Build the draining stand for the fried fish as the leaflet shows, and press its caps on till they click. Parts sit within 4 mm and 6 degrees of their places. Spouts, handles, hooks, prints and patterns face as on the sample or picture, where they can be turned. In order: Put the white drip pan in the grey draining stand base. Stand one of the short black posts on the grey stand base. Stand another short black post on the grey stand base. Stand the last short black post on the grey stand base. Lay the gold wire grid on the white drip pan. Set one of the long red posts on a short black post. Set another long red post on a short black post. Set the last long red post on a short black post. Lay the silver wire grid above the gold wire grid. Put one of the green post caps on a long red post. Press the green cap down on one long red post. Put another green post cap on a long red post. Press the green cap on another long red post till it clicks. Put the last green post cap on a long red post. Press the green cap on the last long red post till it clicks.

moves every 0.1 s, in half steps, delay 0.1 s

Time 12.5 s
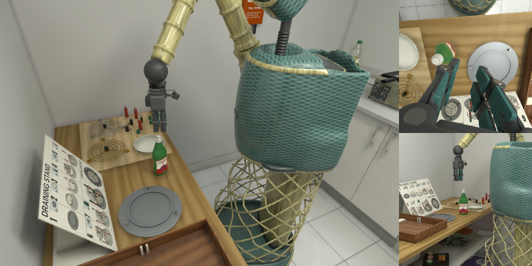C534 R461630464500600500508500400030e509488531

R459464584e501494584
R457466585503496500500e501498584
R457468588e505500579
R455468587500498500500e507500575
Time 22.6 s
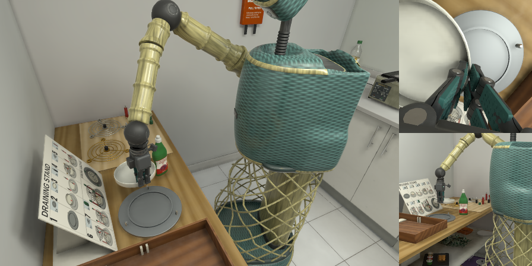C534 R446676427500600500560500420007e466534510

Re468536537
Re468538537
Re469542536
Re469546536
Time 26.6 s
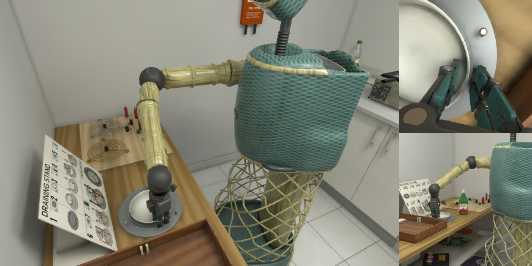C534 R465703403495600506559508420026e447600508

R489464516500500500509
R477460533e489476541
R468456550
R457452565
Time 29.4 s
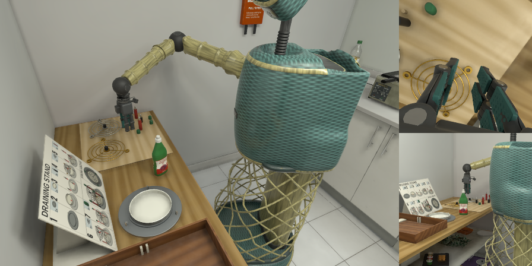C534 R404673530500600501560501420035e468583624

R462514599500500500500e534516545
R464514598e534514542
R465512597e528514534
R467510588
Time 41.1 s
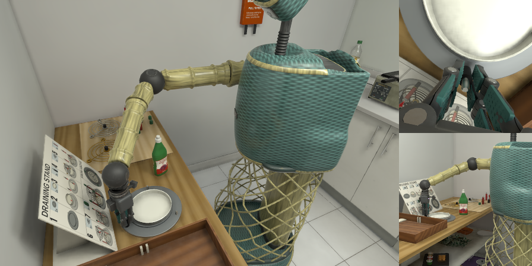C534 R431699398499600500573500431017e446604511

hold
hold
hold
R500496500
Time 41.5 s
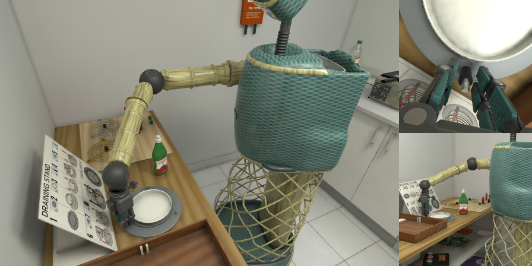C534 R431699398499600500573500431032e446603511

R500488500e498498501
R500476500e498492504
R500460500e498482507
R500444503e498468507
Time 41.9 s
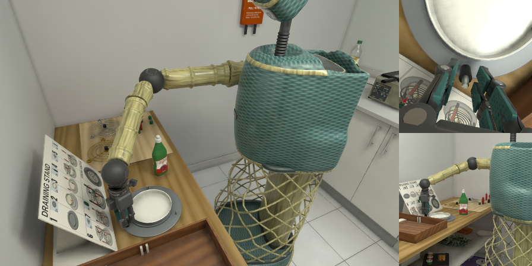C534 R431695398499600500573500431032e446603512

R498446511e496466518
R497452525500500500503e493472530
R489454551e489468551
R484460578e486468574
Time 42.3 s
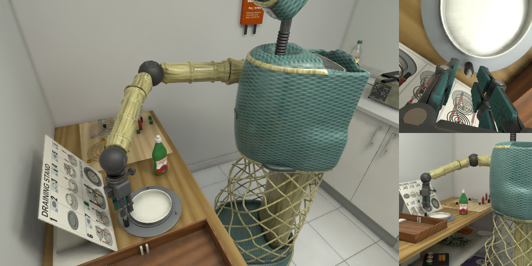C534 R431684403499600500573501431036e445595516

R480464593e486472591
R479470601e489474598
R477478603e494478598
R476480604e498480600
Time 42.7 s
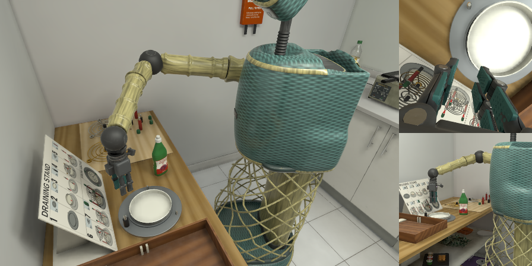C534 R426676423499600499573500431035e442589535

R477486608e502484602
R478488610e505486596
R478490607e510488596
R476492607e514490598
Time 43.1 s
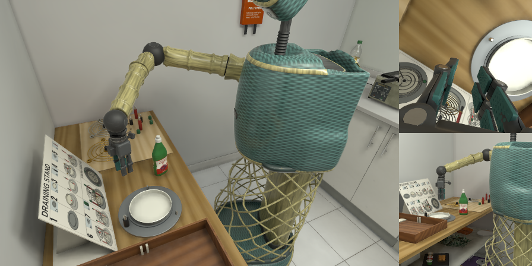C534 R421673447499600499573500431035e442585558

R477496608e517496595
R477500608e519498588
R477502605502500499500e523498586
R477502605e527502588
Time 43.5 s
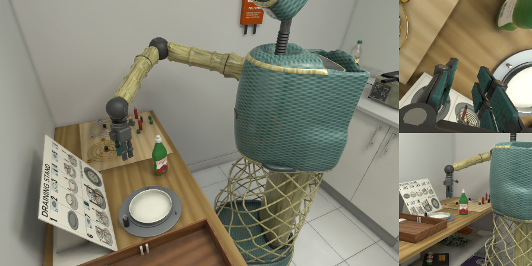C534 R416673470499600499573500431035e446583580

R478502607502500499500e530502585
R478504607e532502581
R477506605e534502577
R477510605e538506579
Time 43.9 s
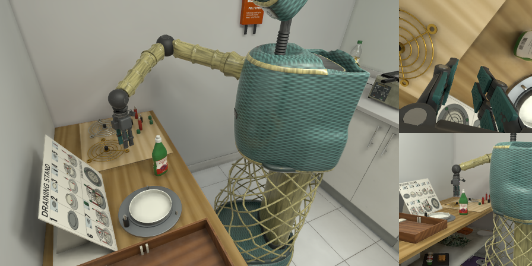C534 R411673494500600500573500431035e453584599

R477510605e538508574
R476508607e540510573
R477508605e541508567
R479510604e540504560
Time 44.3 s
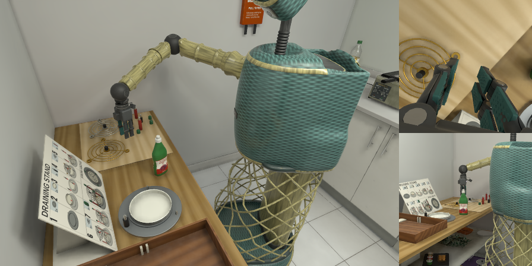C534 R406675517500600499573500431035e462585616

R477508605e543508560
R477504603e542508556
R477506605e543508553
R477504605e543506550
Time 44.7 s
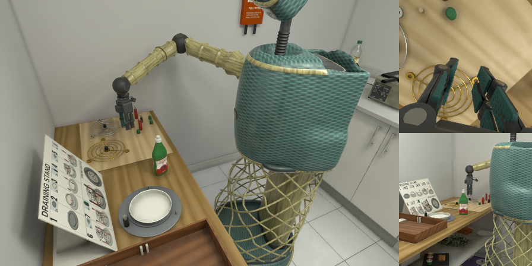C534 R401677541500600499573500431035e471587630

R477502605e542506546
R476500604e539508541
R476498604e535510536
R477498603e537506535
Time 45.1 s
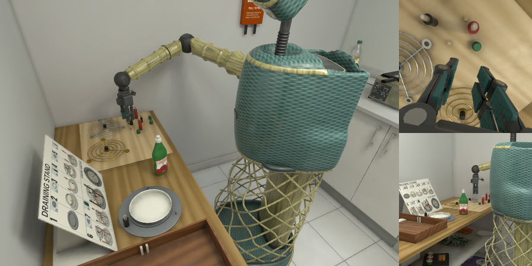C534 R395677564500600499573500431035e481589640

R480500596e532504529
R481498587e524506522
R485498569e517506515
R488500554e514502512
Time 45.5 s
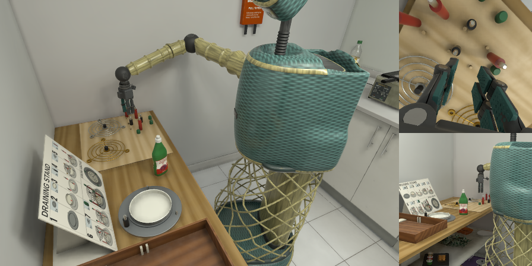C534 R391678585500600499573500431035e488590647

R493498533e508502507
R496498521
hold
hold
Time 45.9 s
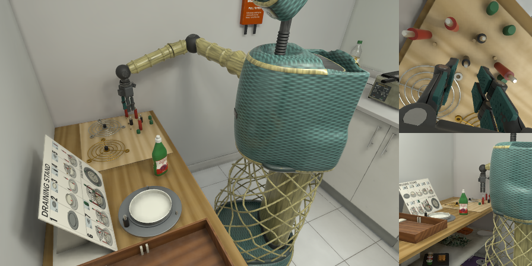C534 R389678592500600500573500431035e490591649

hold
hold
hold
R502498496
hold
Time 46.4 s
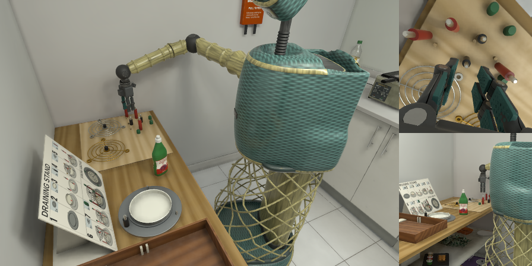C534 R389678592500600500573500431035e491591649

R500498497
hold
hold
R502508499
R502518499
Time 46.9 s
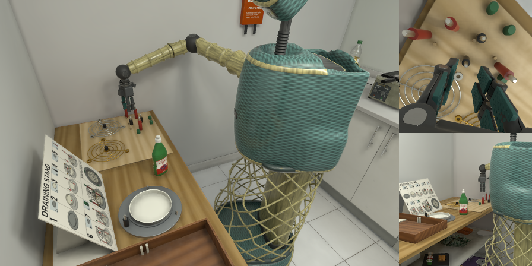C534 R389677592500600500573500431035e490591649

R502536499
R500552497
R502562499e491524494
R502560499e491526494
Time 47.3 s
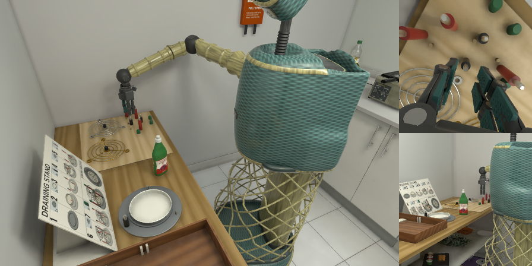C534 R389685592500600500573500431035e489593648

R502552499e491526494
R500540497
R502528499
R502516499
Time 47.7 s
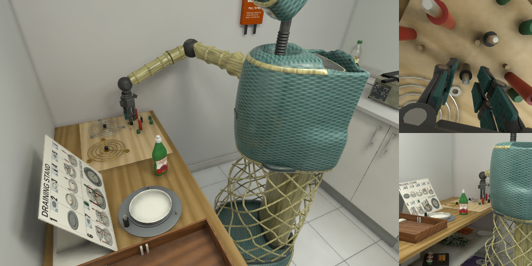C534 R389697591500600500573500431035e487598647

hold
hold
R500500497500500500465
hold
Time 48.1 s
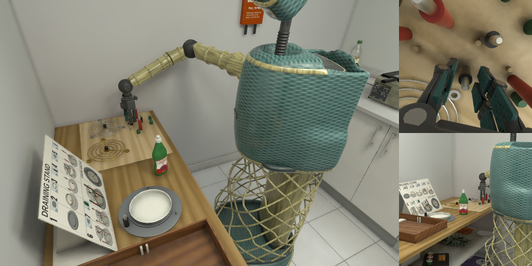C534 R389699591500600500573500431035e487599647

hold
R500498500
hold
hold
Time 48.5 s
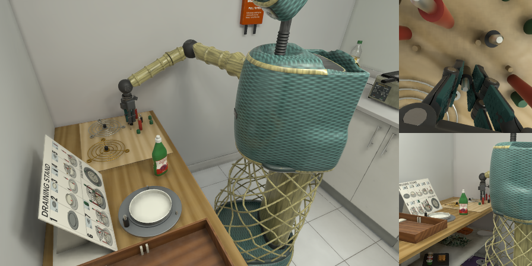C534 R389700591500600500573500431017e487599646

R502498499
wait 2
R502488499
R500476500
R499458498
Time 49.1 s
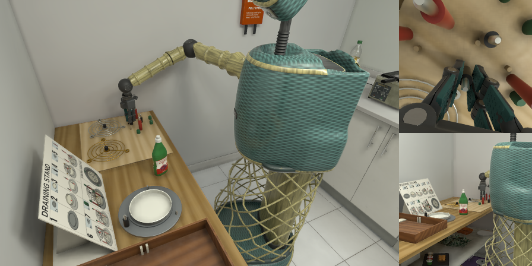C534 R389698592500600500573500431017e487598647

R500446497
R501450494e505484504
R502462489e500492500
R506474468e492490493
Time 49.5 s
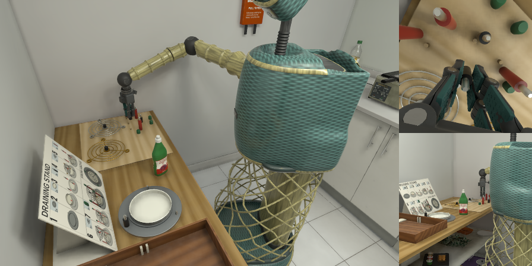C534 R389688591500600500573500431017e489594648

R509482446e485490487
R512484420502502499500e476490478
R517482404500504500500e468492471
R518482398500508500500e471488472
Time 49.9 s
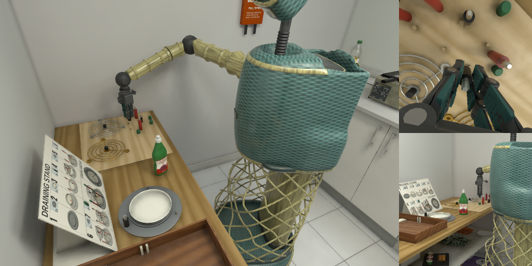C534 R392684577500600500572500430017e485592645

R520482397500510500500e467486467
R523482395499512498500e465486464
R523482395499516498500e461490459
R523484395500518500500e463488458
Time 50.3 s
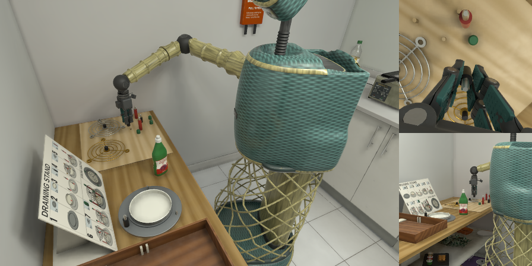C534 R396680554500600500566500425017e478589638

R524484393500518500500e461486452
R526484395500518500500e460486447
R529484395499518498500e462490451
R531486396497520500500e463490448
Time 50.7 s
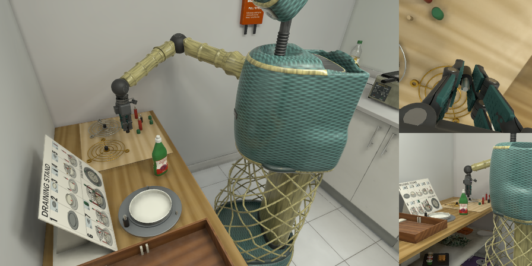C534 R402677531500600501554501416017e469586627

R533486397498520501500e463488445
R534488399500518500500e463486438
R535486398500518500500e464488437
R539488400500518500500e466490435
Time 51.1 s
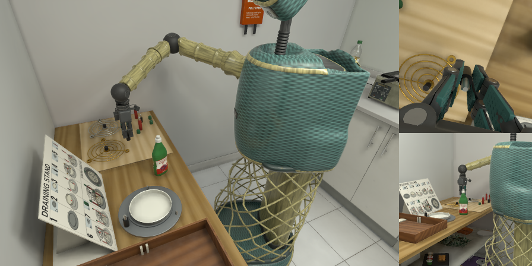C534 R409674509500600500541500409017e461583614

R542490400499520498500e468490434
R543492402499520498500e470490435
R546494402498518501500e471492429
R549494402498518501500e474490429
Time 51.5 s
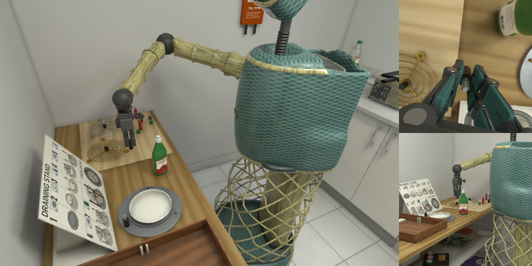C534 R419672487500600500527500404017e453581599

R551496406500518500500e475492424
R555500408500520500500e476496423
R559504410500520500500e479498423
R563508412499518498500e482500423
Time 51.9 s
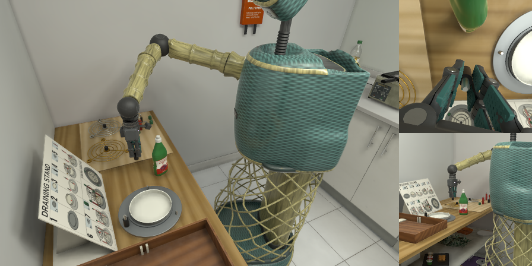C534 R430672466500600501513501401017e448579582

R566510415497518500500e485502424
R571512418498518501500e487504420
R573516422500518500500e489502420
R575518423499518498500e491510419
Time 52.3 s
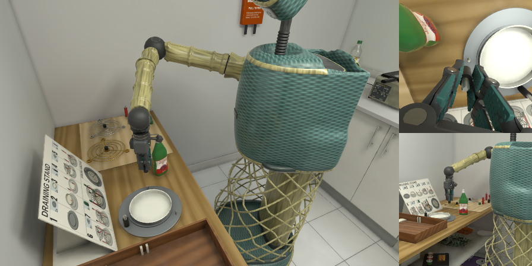C534 R445674448500600500499500400017e444579564

R576520425499516498500e494512419
R577522429500514500500e497512417
R577524429500510500500e500512414
R569520432498506501500e502512420
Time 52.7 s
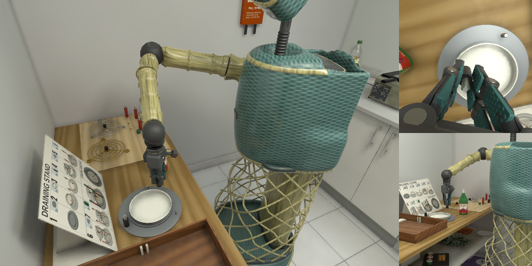C534 R462679432500600501487501401017e443581545

R562516440498504501500e504514429
R548510451e505512444
R536508458499502498500
R523504470
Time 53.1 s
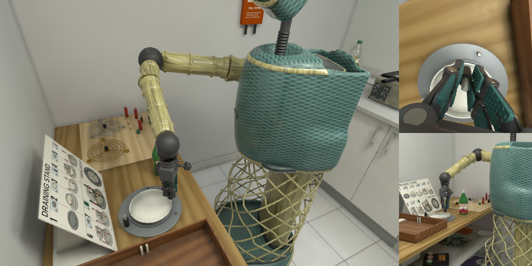C534 R474683419500600500484500401017e444584529

R511502482
R504500492
R503500498
R501500502
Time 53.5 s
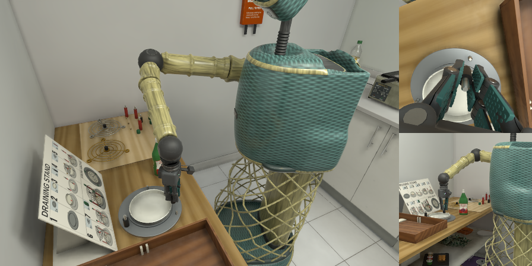C534 R477683416500600500483500401017e444584523

hold
hold
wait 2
R498500501
hold
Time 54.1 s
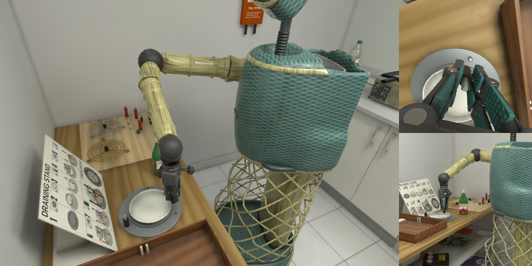C534 R477683416500600500484500401017e444584524

hold
hold
R503506498
R508516494e500514490
R514528489e501522482
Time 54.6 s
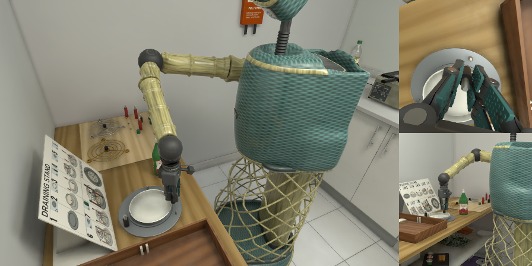C534 R477684416500600500484500401017e444585523

R515538486e501524479
R512540489e501524482
R508538494e500522487
R502534499e502518489
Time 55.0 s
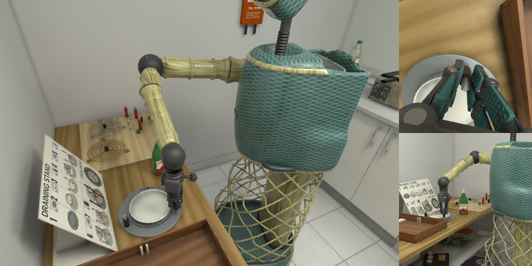C534 R479691413500600500484500401017e445590519

R500530500e501516492
R500528500e501520492
R501530502e501520492
R501528502e501518492
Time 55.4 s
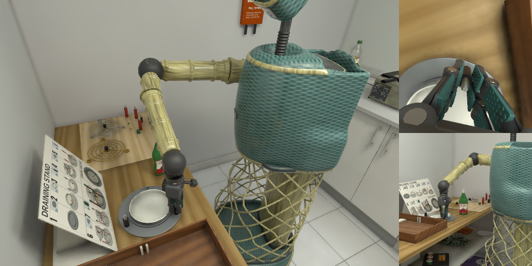C534 R480698413500600500484500401017e445593518

R501522502e501514494
R501524502e501516494
Re500514497
hold
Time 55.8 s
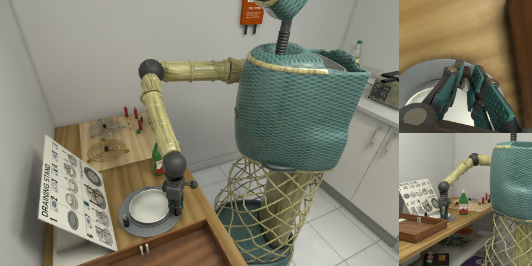C534 R480699413500600500483500401017e445594517

hold
R500516500
R500510500
R500506500
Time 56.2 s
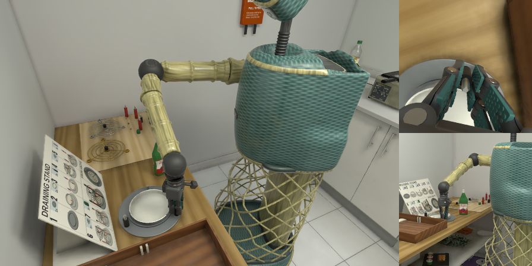C534 R480699413500600500483500401017e445594517

R500504500502500499515
R500502500
hold
hold
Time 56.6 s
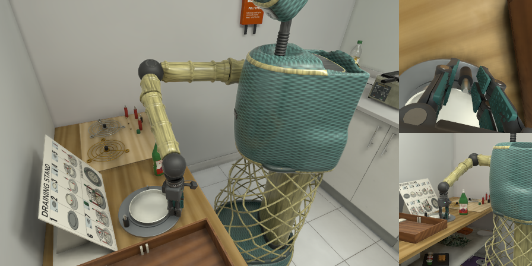C534 R480700413500600500483500401032e445594517

R501496502
R500490500e497500510
R500478500e499494506
R500456500e498478511
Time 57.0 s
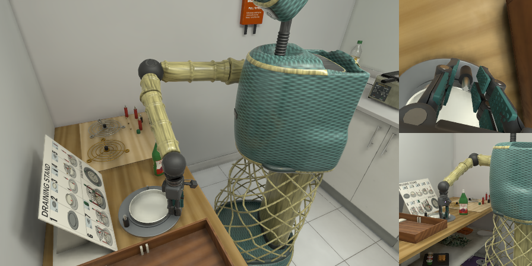C534 R480698413500600500483500401032e445594518

R501438502500500500503e500466513
R504436515
R505440534
R509444561e494458562
